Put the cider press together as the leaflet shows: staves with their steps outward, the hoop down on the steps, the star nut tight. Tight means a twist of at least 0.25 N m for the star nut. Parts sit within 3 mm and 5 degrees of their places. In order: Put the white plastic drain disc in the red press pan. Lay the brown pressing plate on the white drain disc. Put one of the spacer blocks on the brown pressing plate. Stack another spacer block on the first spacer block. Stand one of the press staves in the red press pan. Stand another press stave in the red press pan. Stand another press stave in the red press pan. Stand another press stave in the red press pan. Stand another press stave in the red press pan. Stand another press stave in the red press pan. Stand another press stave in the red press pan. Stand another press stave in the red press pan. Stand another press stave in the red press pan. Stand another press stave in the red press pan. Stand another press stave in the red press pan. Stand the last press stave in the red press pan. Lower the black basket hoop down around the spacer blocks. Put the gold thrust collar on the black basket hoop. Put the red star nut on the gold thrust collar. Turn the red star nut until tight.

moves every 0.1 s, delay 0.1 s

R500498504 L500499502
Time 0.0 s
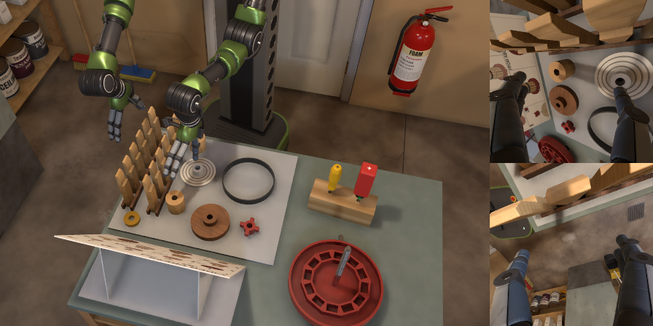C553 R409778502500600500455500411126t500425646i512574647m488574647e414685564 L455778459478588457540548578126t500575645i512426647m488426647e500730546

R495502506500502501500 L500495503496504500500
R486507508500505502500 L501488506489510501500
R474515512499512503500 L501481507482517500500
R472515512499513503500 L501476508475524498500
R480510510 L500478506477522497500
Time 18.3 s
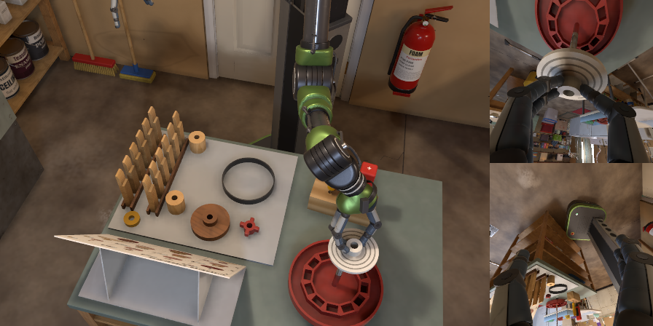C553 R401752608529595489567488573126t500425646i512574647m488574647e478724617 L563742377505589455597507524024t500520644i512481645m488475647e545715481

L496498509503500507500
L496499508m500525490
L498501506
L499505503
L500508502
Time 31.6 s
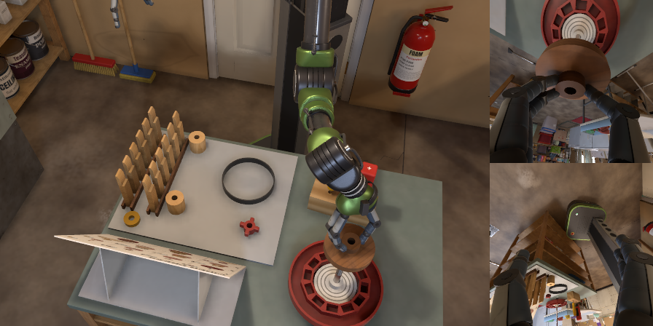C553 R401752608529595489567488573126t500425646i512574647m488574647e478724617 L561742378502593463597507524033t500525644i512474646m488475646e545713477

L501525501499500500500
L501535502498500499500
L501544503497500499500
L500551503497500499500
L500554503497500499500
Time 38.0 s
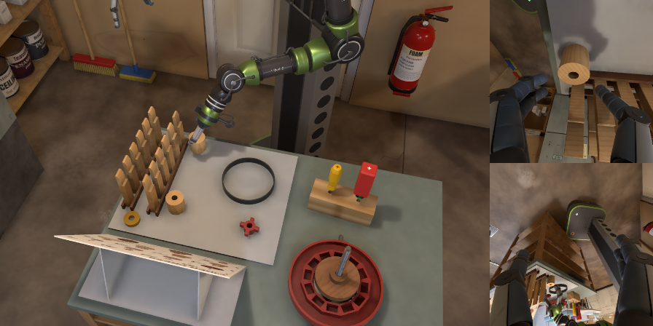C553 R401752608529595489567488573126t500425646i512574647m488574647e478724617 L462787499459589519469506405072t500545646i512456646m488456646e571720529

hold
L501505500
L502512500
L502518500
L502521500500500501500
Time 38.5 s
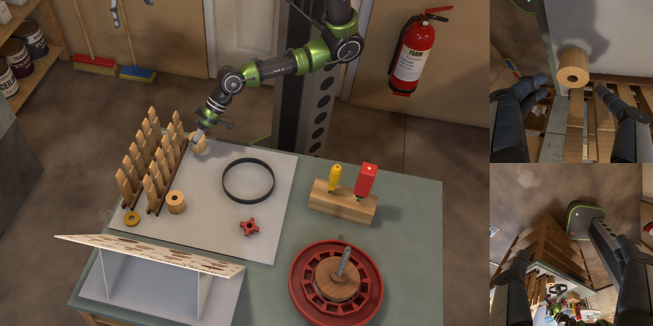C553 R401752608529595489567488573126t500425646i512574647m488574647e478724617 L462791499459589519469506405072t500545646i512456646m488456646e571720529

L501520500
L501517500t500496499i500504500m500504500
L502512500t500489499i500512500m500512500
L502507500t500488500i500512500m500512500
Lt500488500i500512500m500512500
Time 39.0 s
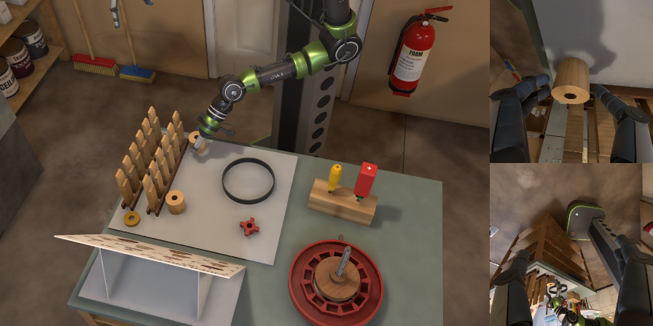C553 R401752608529595489567488573126t500425646i512574647m488574647e478724617 L462797499459589519469506405055t500537645i512465646m488465646e570721529

L501501500t500488500i500511500m500511500
Lt500498500i500502500m500502500
Lt500493498i500504499m500506499
Lt500486496i500509498m500511497
Lt500485496i500510498
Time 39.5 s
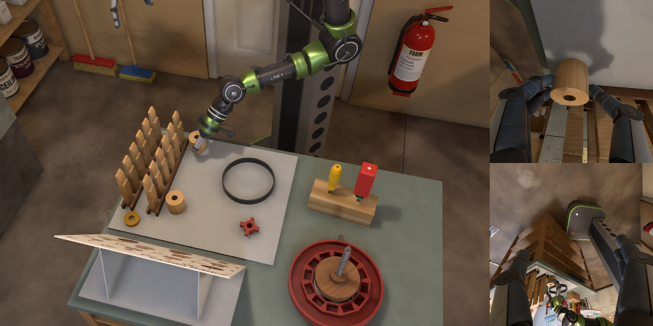C553 R401752608529595489567488573126t500425646i512574647m488574647e478724617 L462797499459589519469506405045t500532645i512469646m488469647e570721529

Lt500483496i500513497m500514497
Lt500484496
L502494500m500514497
L502483499500499500500i500513497
L506470493500497500500
L512460484500494499500
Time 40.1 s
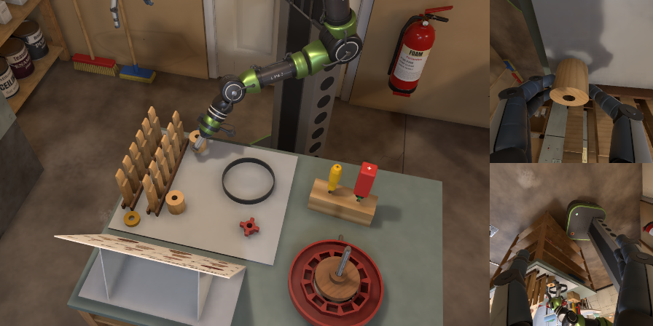C553 R401752608529595489567488573126t500425646i512574647m488574647e478724617 L462794499458589519470506405044t500531645i512470646m488469647e571720530

L520454471499491499500
L527451459499487498500
L534453450499483498500
L538456445499480497500
L541461443499477497500
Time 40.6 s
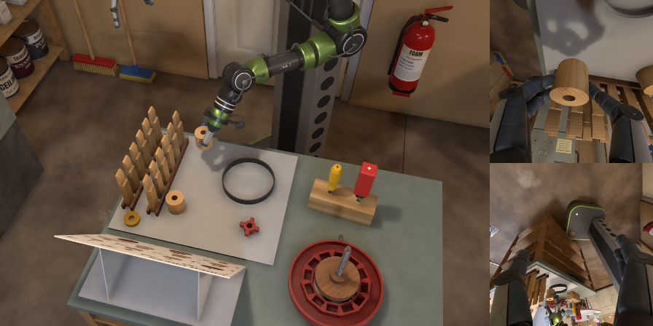C553 R401752608529595489567488573126t500425646i512574647m488574647e478724617 L472775484458590511487506401044t500531645i512470646m488469647e573719538

L543465441499475496500
L545469440499473496500
L546472439499472496500
L547474439499471496500
L548475439499470497500
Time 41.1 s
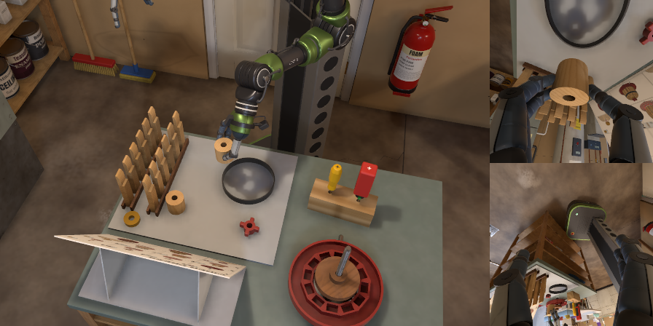C553 R401752608529595489567488573126t500425646i512574647m488574647e478724617 L490761458461592495524505403044t500531645i512470646m488469647e562720542

L549475439499469498500
L551475439499468498500
L551474439499468499500
L552473440499468500500
L552471441498469501500
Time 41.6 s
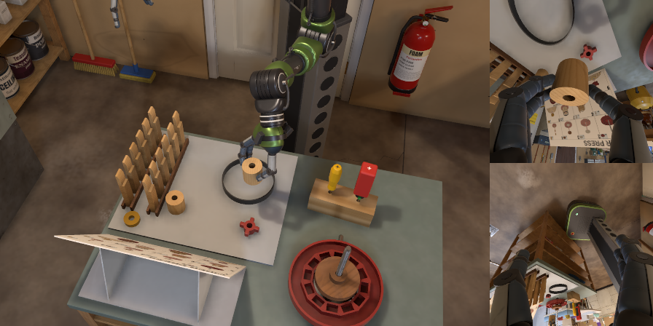C553 R401752608529595489567488573126t500425646i512574647m488574647e478724617 L510751433468593479563504423044t500531645i512470646m488469647e550724531

L553470442498470501500
L554470443498471501500
L555471443497472501500
L556473442497474502500
L557477442497475502500
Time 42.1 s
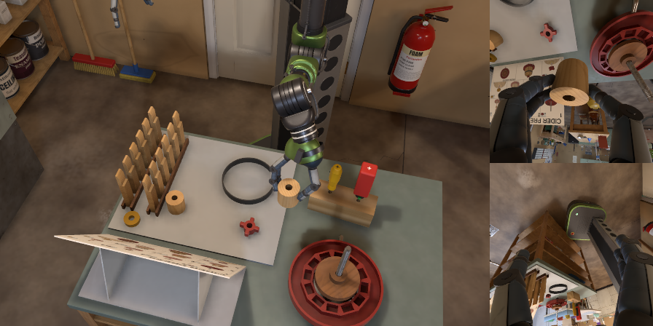C553 R401752608529595489567488573126t500425646i512574647m488574647e478724617 L533739408478591465589505456044t500531645i512470646m488469647e544723510

L557482442497478502500
L555489444497481501500
L550494451498484500500
L541499460499488500500
L529504472499491500500
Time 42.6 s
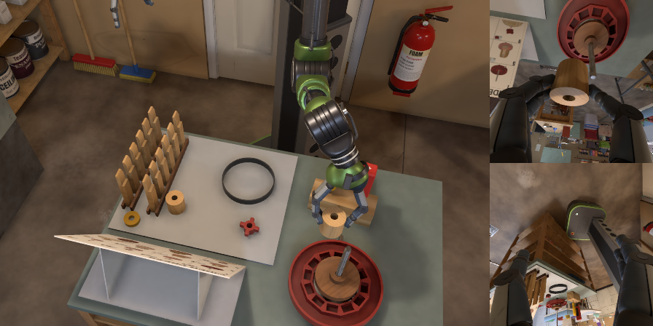C553 R401752608529595489567488573126t500425646i512574647m488574647e478724617 L556734384487589457598506483044t500531645i512470646m488469647e546718488

L517510484
L508511493
hold
hold
hold
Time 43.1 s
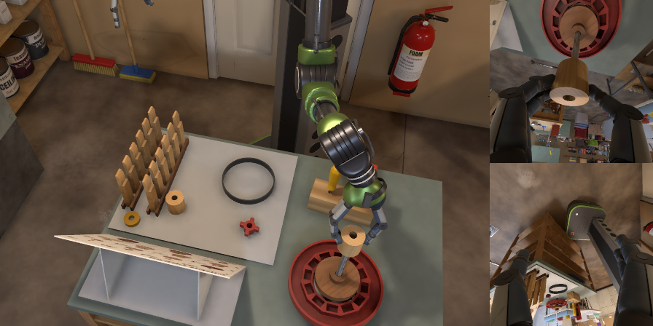C553 R401752608529595489567488573126t500425646i512574647m488574647e478724617 L561737378489589456599506488044t500531645i512470646m488469647e547717485

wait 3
L500499502
hold
hold
L501500502
L501502502501500500500
L501505502
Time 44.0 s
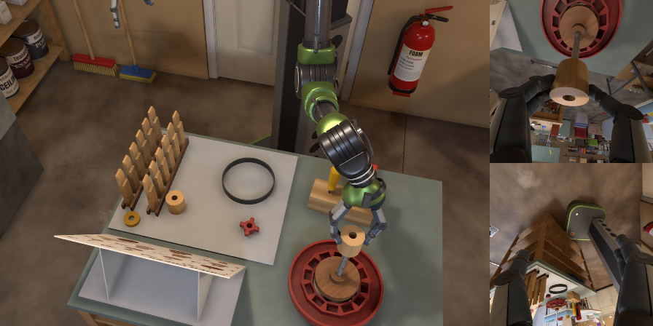C553 R401752608529595489567488573126t500425646i512574647m488574647e478724617 L561738378489589457599506489044t500531645i512470646m488469647e547717486

L501507501
L501511501
L501514501
L500519502
L500525502
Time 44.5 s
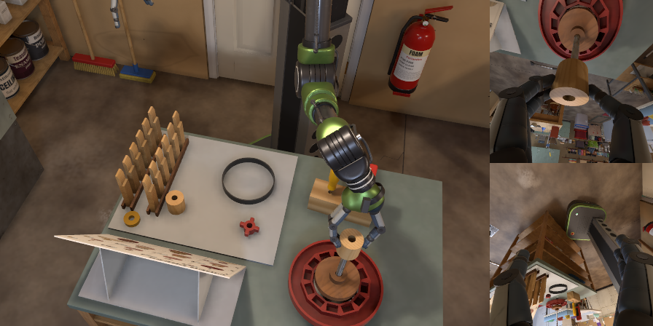C553 R401752608529595489567488573126t500425646i512574647m488574647e478724617 L562743378489590457599506489044t500531645i512470646m488469647e547717487

L500535501
L501545501
L501552501
L501553502
L500547502
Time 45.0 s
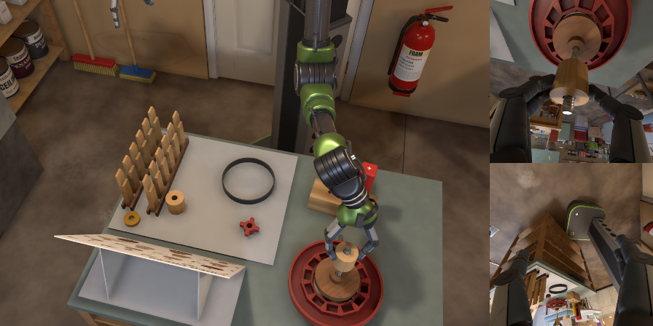C553 R401752608529595489567488573126t500425646i512574647m488574647e478724617 L562764378489590457599506489044t500531645i512470646m488469647e547719490

L500537502
L500526502
L501517502
L501511502
L501507501t500489498i500510498m500511498
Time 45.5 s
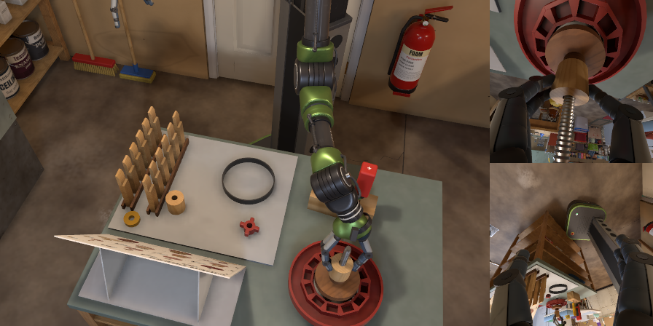C553 R401752608529595489567488573126t500425646i512574647m488574647e478724617 L561774378489590457599506489044t500531645i512470646m488469647e547719491

Lt500496499i500503499m500504499
Lt500501500i500499500m500499500
Lt500502500i500498500m500498500
Lt500503500i500497500m500497500
Lt500504500i500496500m500496500
Lt500508500i500493500m500493500
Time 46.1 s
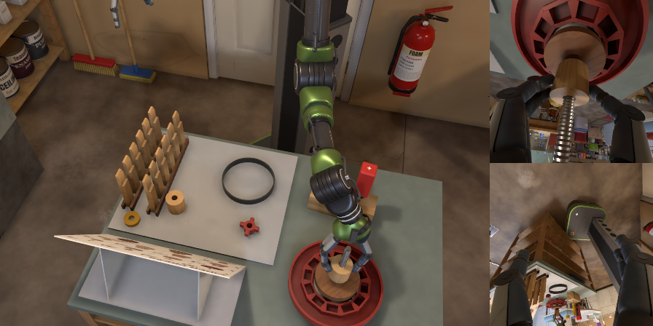C553 R401752608529595489567488573126t500425646i512574647m488574647e478724617 L562775378489590457599506489053t500535645i512466646m488465647e547719491

Lt500506500
hold
hold
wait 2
L501488506t500502500i500498500m500498500
L503477512
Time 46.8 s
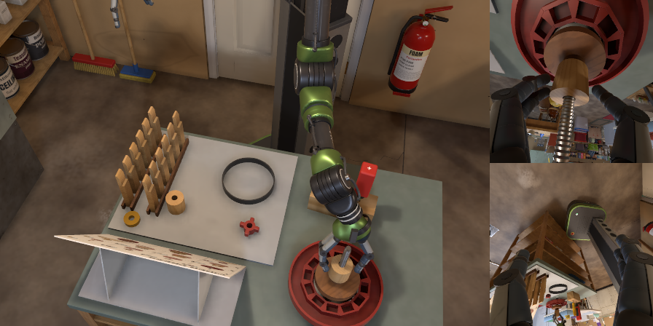C553 R401752608529595489567488573126t500425646i512574647m488574647e478724617 L562775378489590457599506489062t500540645i512461646m488461647e547719491

L503468517t500502501
L501466520500501500500t500504501i500496501m500496500
L493467522500503500500i500496500m500497500
L482472526501506500500t500502500i500497500
L466477531500510500500
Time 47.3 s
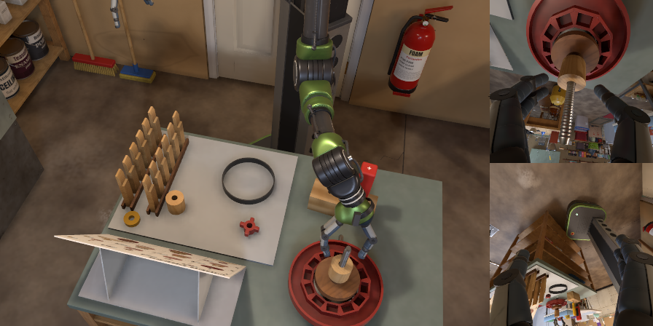C553 R401752608529595489567488573126t500425646i512574647m488574647e478724617 L561762386489590457599506487071t500545646i512457647m488457647e546721499

L452483537500513500500
L441491540500517500500
L436499539500519500500
L433508536500521501500
L432514533500523501500
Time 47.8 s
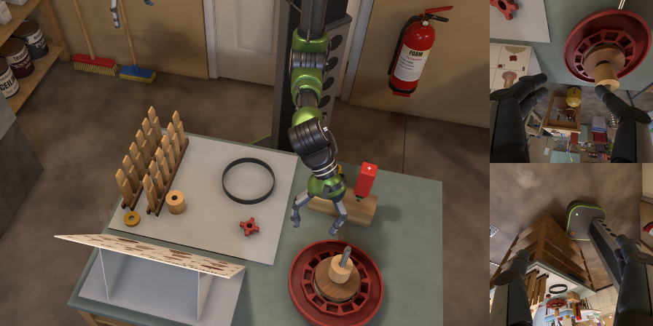C553 R401752608529595489567488573126t500425646i512574647m488574647e478724617 L535758402479590461593505463072t500545646i512456647m488457647e544724514

L432519531500524501500
L432520530500525501500
L431519530500526501500
L430516530500526501500
L430512531500526501500
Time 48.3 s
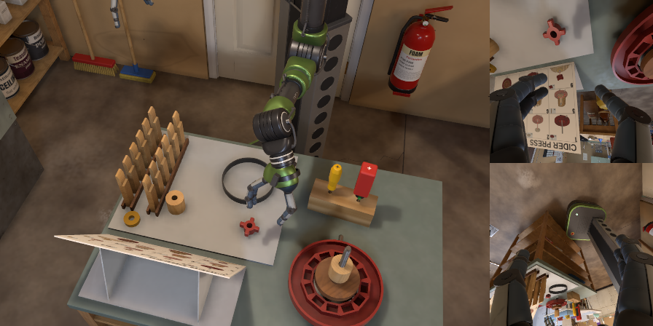C553 R401752608529595489567488573126t500425646i512574647m488574647e478724617 L509765414468590470576505435072t500545646i512456647m488457647e546724522

L430508532500525501500
L430505532500525501500
L429504533500524502500
L430506533501523502500
L431510533501522502500
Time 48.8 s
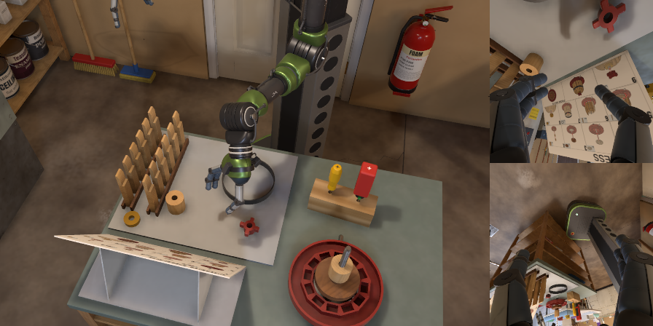C553 R401752608529595489567488573126t500425646i512574647m488574647e478724617 L478768428459590483548505413072t500545646i512456647m488457647e545724521

L435519531501519501500
L440526528500517501500
L452532522500513501500
L465533516500510501500
L480531509500506501500
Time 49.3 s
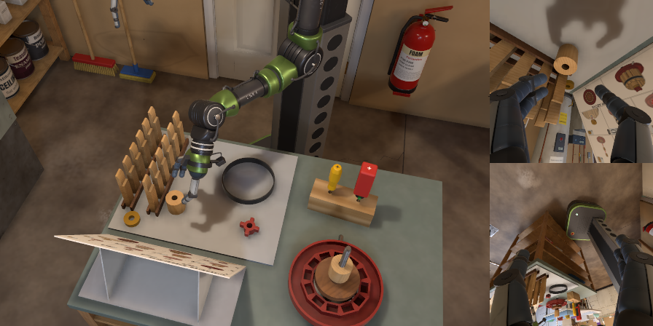C553 R401752608529595489567488573126t500425646i512574647m488574647e478724617 L452779440456589495524506403072t500545646i512456647m488457647e539724516

L491526504
L498517502
hold
L501502500
hold
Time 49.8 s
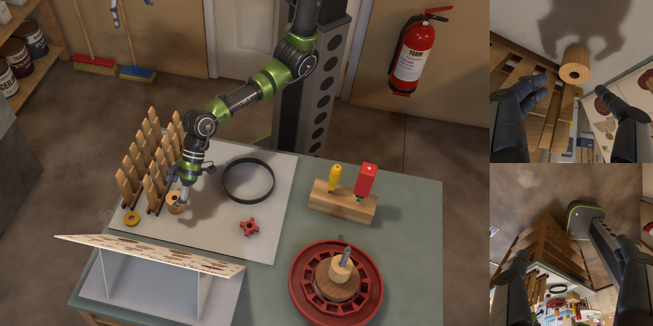C553 R401752608529595489567488573126t500425646i512574647m488574647e478724617 L449786441455589496521506402072t500545646i512456647m488457647e537724515

hold
hold
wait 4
L502506499
L502512499500501500500
L502519498
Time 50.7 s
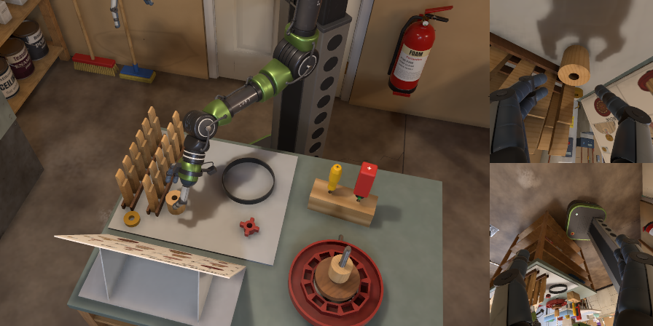C553 R401752608529595489567488573126t500425646i512574647m488574647e478724617 L449788441455589496521506402072t500545646i512456647m488457647e537724515

L502521499501501501500
L502520499
L502516500t500496500i500504500m500504500
L501511500t500488500i500512500m500512500
L501507501t500488500i500512500m500512500
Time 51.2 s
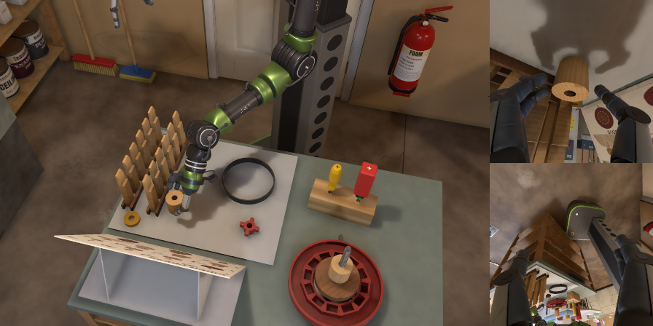C553 R401752608529595489567488573126t500425646i512574647m488574647e478724617 L450796441454589497520507402064t500541646i512460647m488460647e536723513

Lt500488500i500512500m500512500
Lt500489500i500512500m500511500
Lt500496499i500503499m500503499
Lt500491497i500505498m500507498
Lt500484495i500510497m500512497
L501500500m500512497
